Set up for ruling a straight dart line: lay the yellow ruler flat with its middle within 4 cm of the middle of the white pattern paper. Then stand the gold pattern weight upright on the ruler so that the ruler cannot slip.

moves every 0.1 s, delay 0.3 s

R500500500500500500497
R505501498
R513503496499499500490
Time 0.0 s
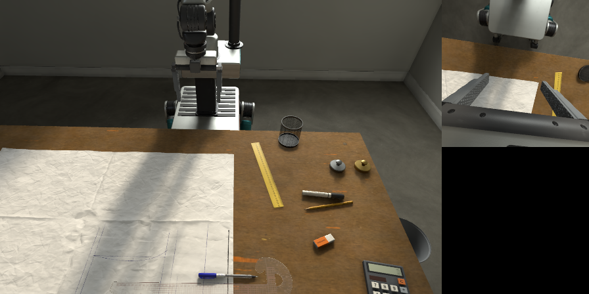C544 R480651467500600500600500495128e479534542

R525507491498498500500
R536511487496498500481
R549515483495497500500
R559519479493495500481
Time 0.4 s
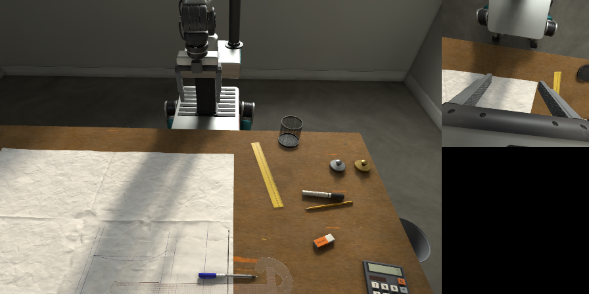C544 R482651466500600500600500496115e479534542

R567523476491494500500
R570526475490493499484
R570530475489492499500
R569534476489492499493
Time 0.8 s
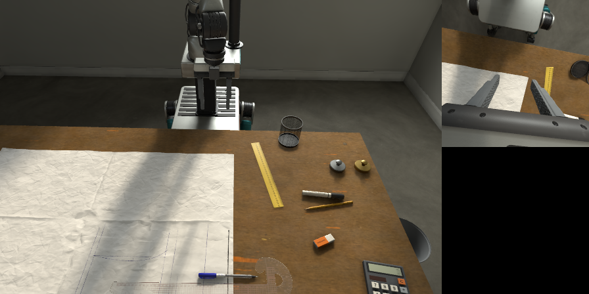C544 R497656461500600494600500499077e482536538

R565540477489492499500
R561546478489493498500
R551553482490493498500
R540558485491494498500
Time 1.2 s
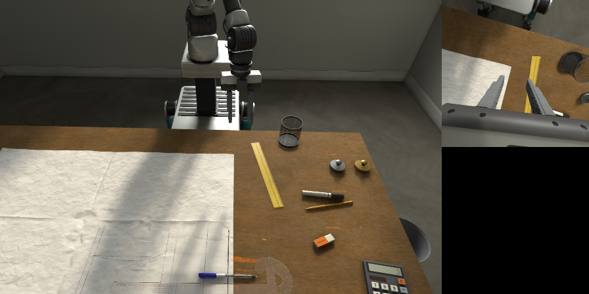C544 R518666452501599483600501507054e490540529

R527557490
R516553494496497499500
R508543497
R503533499
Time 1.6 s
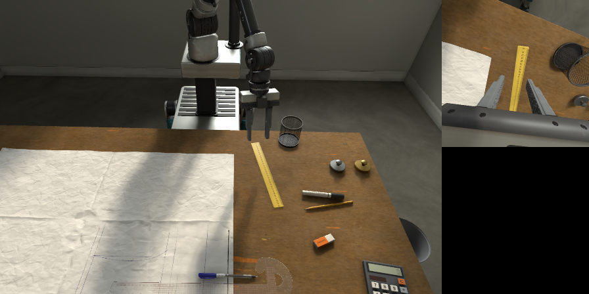C544 R534682447503596474599500514054e501548520

R501522500
hold
hold
hold
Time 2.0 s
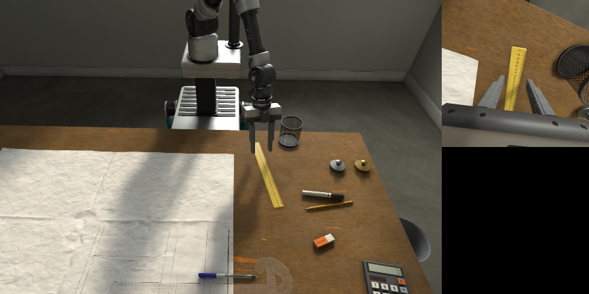C544 R537695446505596472599500516054e509556513

R499501500
hold
hold
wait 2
R499502501
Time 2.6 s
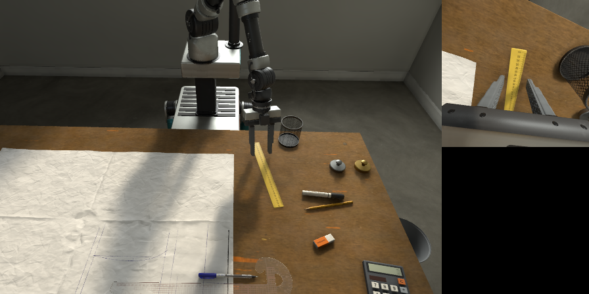C544 R537697446505596471599500516054e510558512

R498504501
R497506501
R498507501
R499508501
R500508500
R500508500
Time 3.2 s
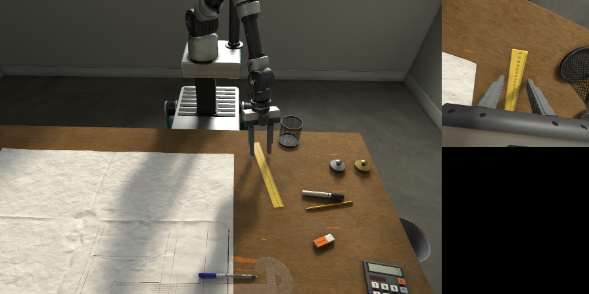C544 R536698446505596471599500516054e511558511

R500508500
R500500500
hold
hold
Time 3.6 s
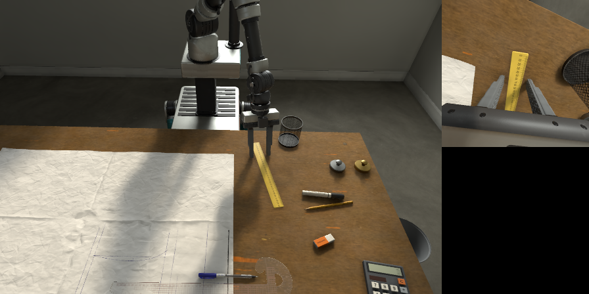C544 R536701446505596472599500516054e511559511

hold
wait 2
R500500500500500500460
R500500500500500500460
R500500500500500500460
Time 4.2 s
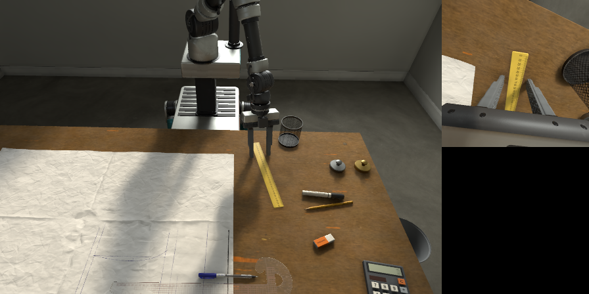C544 R536701446505596471599500516054e511559511

R499500500500500500467
hold
R499496500
R500489499
R499476499
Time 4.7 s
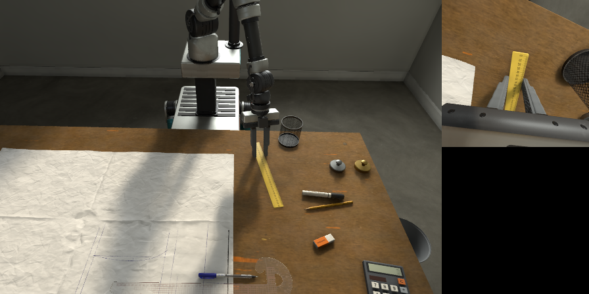C544 R536701446505596471599500516033e511559511

R496463498
R485451494500501500500
R471442488500502500500
R453442481500505500500
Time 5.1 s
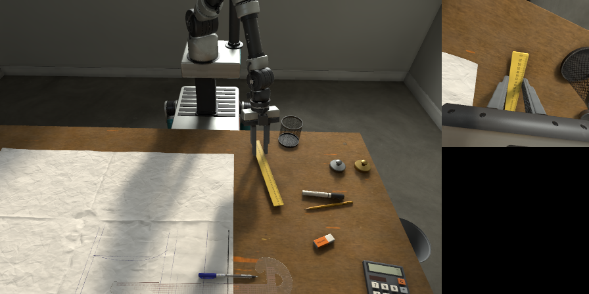C544 R535696446505596471599500516033e510558512

R440448476500506500500
R430457473500508500500
R424465471500509500500
R421472470500510500500
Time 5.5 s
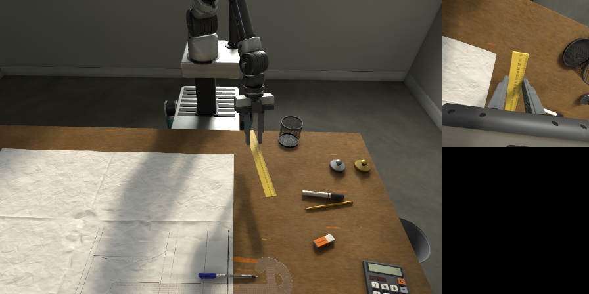C544 R526679442504596471599500513033e500549518

R419477469500511500500
R418481468499512500500
R417483468499512500500
R416486468499513501500
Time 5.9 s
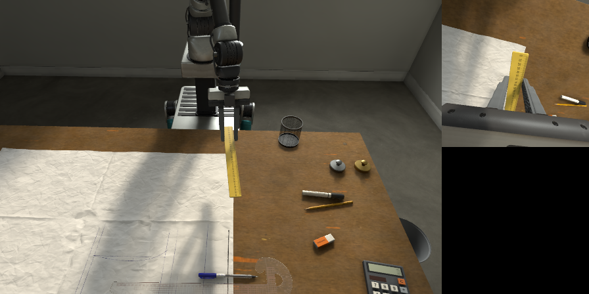C544 R503668433501596471600500504033e487545520

R416488468500513501500
R416490467500513501500
R416491468500513500500
R415492468499512500500
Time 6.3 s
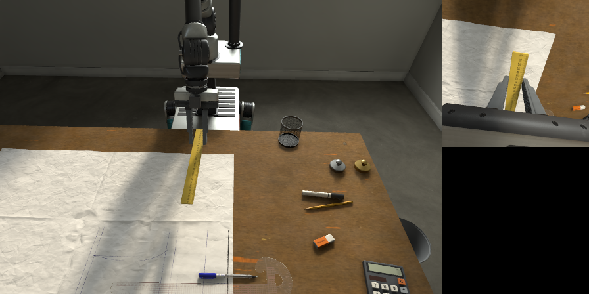C544 R477663424498596471600500491033e477546518

R416493468499512500500
R416494468499512501500
R416495468499511501500
R418495469499511501500
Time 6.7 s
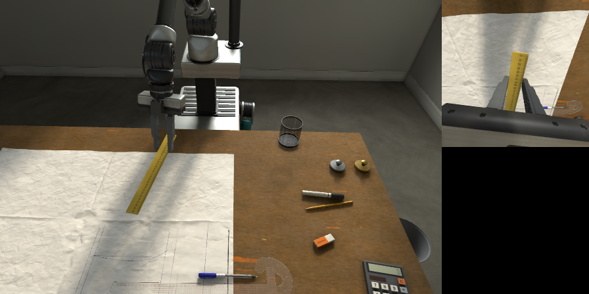C544 R451660414494596472597500477033e468551512

R421496470499509500500
R430497473499507500500
R439498477499506500500
R452499481499504501500
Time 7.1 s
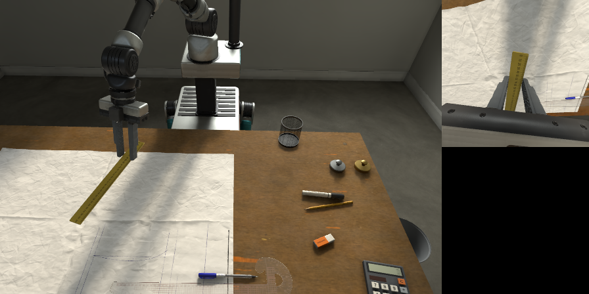C544 R425659404490596473594500465033e458561504

R464499486499503501500
R476500491
hold
hold
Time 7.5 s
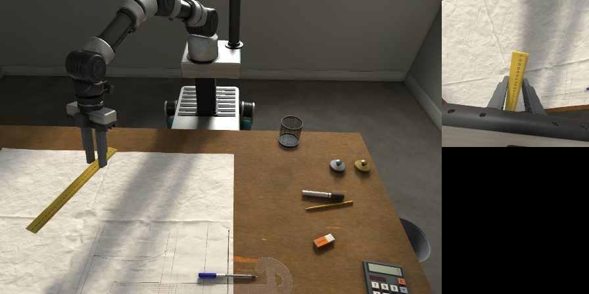C544 R406658397489596473592500460033e449576497

R499500499
hold
hold
R500501500
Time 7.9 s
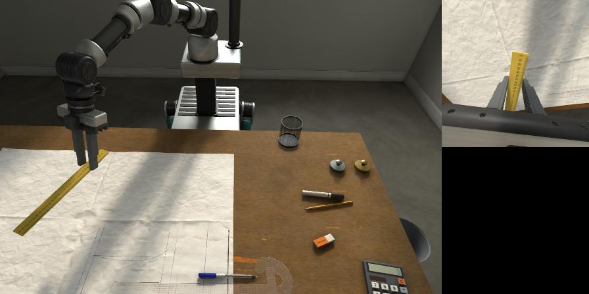C544 R402658396488595473591500459033e446581495

R500508500
R499518500
R499533500
R499546500
R500560500
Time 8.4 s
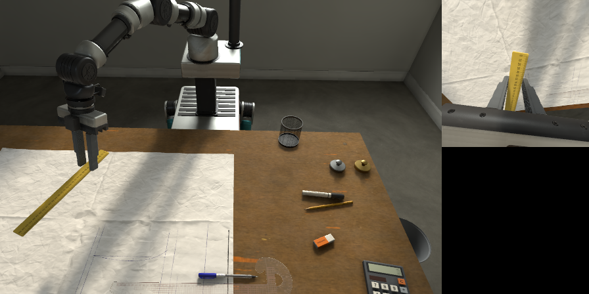C544 R401659395488595473591500459033e446582495

R500569500
R500570500
R500565500
R500554500
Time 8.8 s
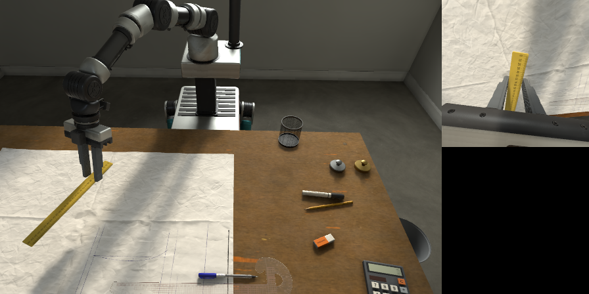C544 R401674395488596473591500459033e445585493

R500544500
R500531500
R500520500
R500511500
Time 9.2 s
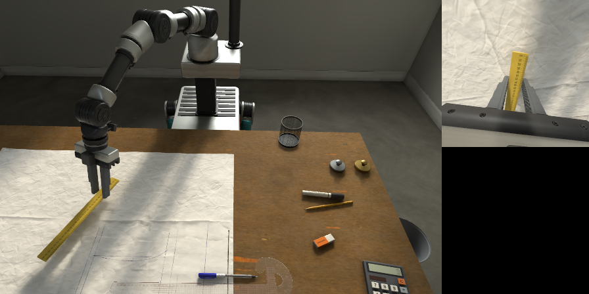C544 R401693395488595473591500459033e444594490

hold
hold
hold
hold
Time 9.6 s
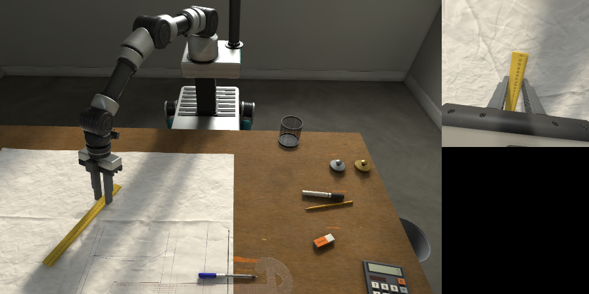C544 R401700395488595473591500459033e443599489

R500500500500500500521
hold
hold
hold
R501495500
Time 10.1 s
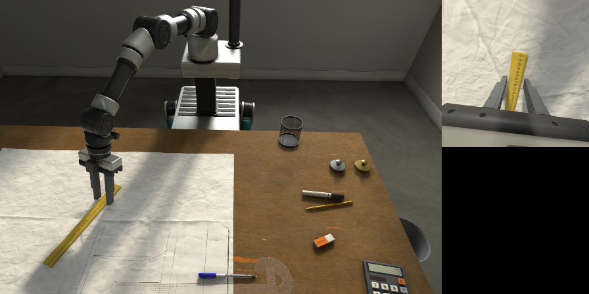C544 R401700395488595473591500459051e443599489

R502486500
R510475502
R523467504500499500500
R542465508500496500500
R560467511499493500500
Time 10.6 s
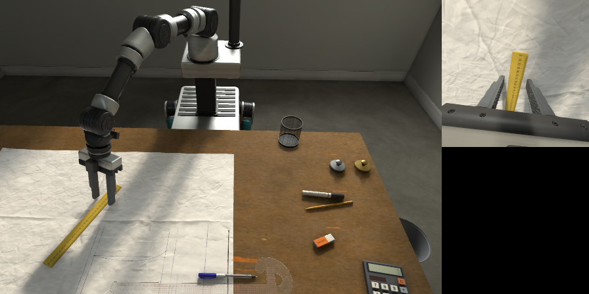C544 R401699395488595473591500459054e443598489

R573472514499490501500
R582477516498488501500
R585481517498487501500
R587485517497485500500
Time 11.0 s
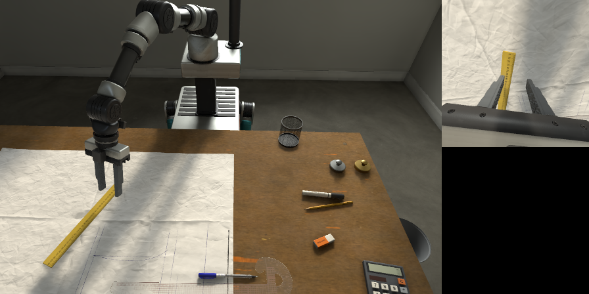C544 R412689397488595472592500462054e449585492

R588487517497484500500
R588489516497483500500
R589491516497482500500
R589492516497481500500
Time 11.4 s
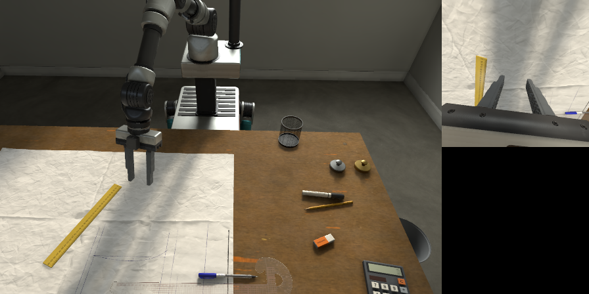C544 R437682402491594468597500474054e461569497

R589493517496480500500
R590494516496480500500
R590495517496480499500
R590496516496479499500
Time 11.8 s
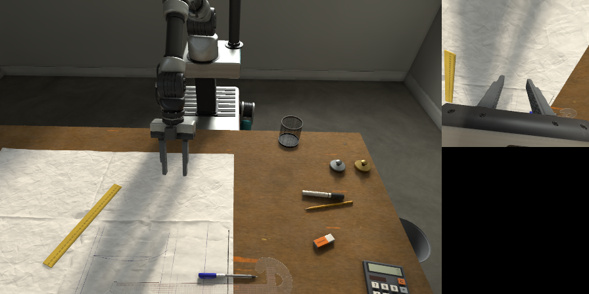C544 R465679406497593463600500493054e471560503

R590496517496479499500
R590497517496478499500
R590497517496478498500
R590498517496479498500
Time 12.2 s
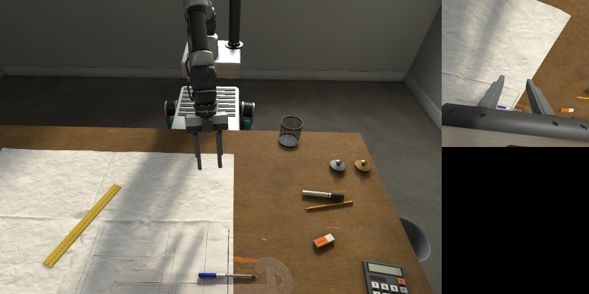C544 R493677411506591459599500515054e479555506

R590499517496479498500
R591500517496479498500
R591501517496480497500
R590501517497480497500
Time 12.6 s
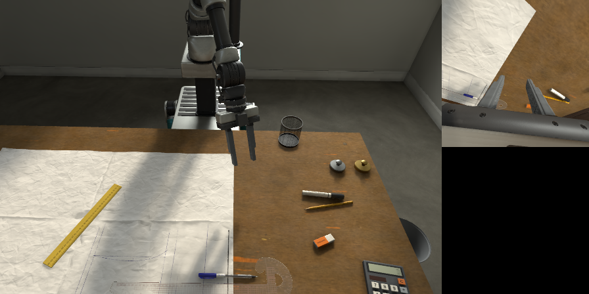C544 R521676416517589458593500537054e487555508

R591503518497481497500
R590503517497482497500
R590504518497483497500
R590505517498483497500
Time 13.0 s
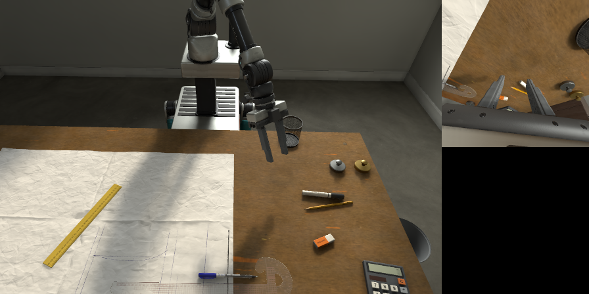C544 R549677421528587459582500557054e495557506

R589506517498484497500
R589509516498486497500e536532490
R586511516498487498500e538535492
R582513515498489498500
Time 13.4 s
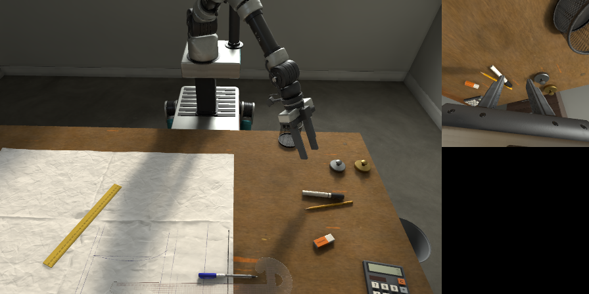C544 R578678426538585463570500572054e505563504

R573515512499492498500
R562517509
R548518506
R533518503
